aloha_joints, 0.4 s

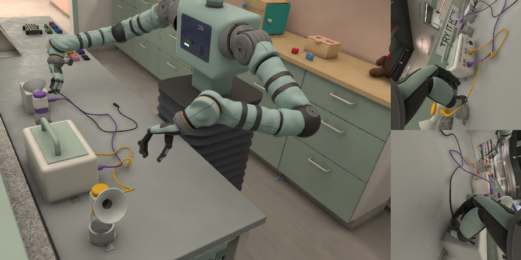R joints 26 56 -21 76 118 -74 -80, 509 -364 39, 42 -1 -91, 1 100 0, 0, tips 15 30 90, 16 46 92, 6 36 59. L joints 1 67 1 120 86 -60 -8, 433 344 152, 33 8 -94, -67 72 -17, 26, tips 12 -20 105, 18 -59 105, 4 -59 105. Torso joints 316. Base. Camera 837 1027 708, -53 -68 -51, -82 56 11
[0.025, 1.163, 0.014, 2.095, 1.498, -1.041, -0.135, 0.32, 0.012, -0.020, 0.105, 0.018, -0.059, 0.105, 0.004, -0.059, 0.105, 0.458, 0.977, -0.372, 1.333, 2.064, -1.288, -1.401, 0.00, 0.015, 0.030, 0.090, 0.016, 0.046, 0.092, 0.006, 0.036, 0.059, 0.316, 0.000, 0.000, 0.000]

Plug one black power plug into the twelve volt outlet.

[0.034, 1.161, 0.006, 2.088, 1.498, -1.043, -0.136, 0.33, 0.012, -0.020, 0.105, 0.018, -0.059, 0.105, 0.004, -0.059, 0.105, 0.515, 0.941, -0.382, 1.245, 2.070, -1.312, -1.430, 0.00, 0.015, 0.034, 0.088, 0.017, 0.040, 0.089, 0.006, 0.036, 0.055, 0.316, 0.000, 0.000, 0.000]
